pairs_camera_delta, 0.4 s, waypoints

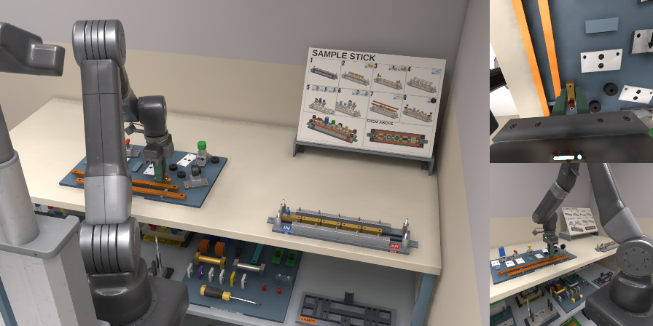R -253 38 1598, 1 84 54, 27 -52 81, 16. Base. Camera 933, -1 -84 -54

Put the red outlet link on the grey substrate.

position x=+1 y=+3 z=+2 rotation rx=+0.1 ry=+0.0 rz=+0.0 | base forward=+0 left=+0 turn_left=+0.0
